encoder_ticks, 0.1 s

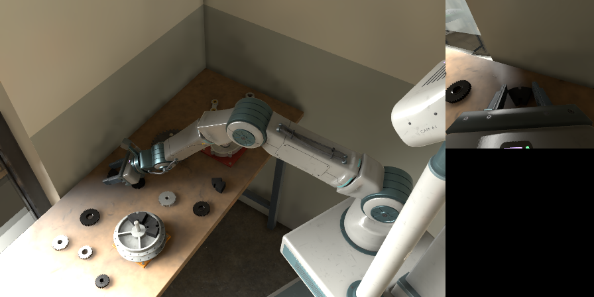R joints -40 63 -3 76 146 20 28, 661 525 27, 54 65 -54, 77 -64 1, 53. Torso joints 520. Camera -252 662 1150, 55 -34 -76, -52 -85 0
1593,2767,2016,2915,3705,2276,2370,53,520

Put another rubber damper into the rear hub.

1595,2755,2019,2923,3700,2272,2372,48,520
